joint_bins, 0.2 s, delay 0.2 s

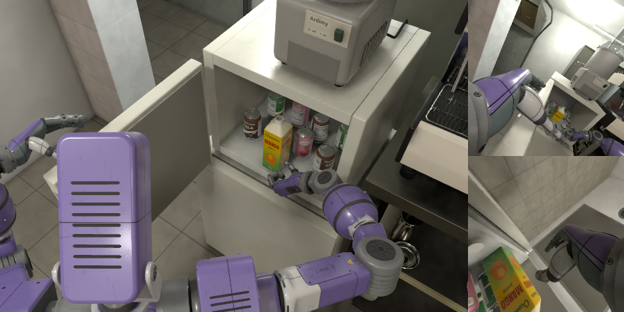R joints 52 84 -47 91 -35 37 -5, 533 -401 141, 96 12 -27, -25 81 -52, 31, tips 15 15 124, 16 79 126, 6 44 74, -10 40 66. L joints 73 26 7 122 80 -88 67, 453 107 474, -4 -94 -35, -98 10 -16, 96, tips 15 12 123, 21 -106 124, 4 -106 125, -13 -107 122. Torso joints 453. Camera -210 -175 1155, 63 -7 -77, -15 -99 -3

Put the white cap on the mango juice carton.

98 110 155 117 172 112 102 83 128 128 128 128 128 128 128 128 128 128 128 128 128 128 128 128 128 128 128 255 128 128 128 128 128 128 128 128 128 128 128 128 128
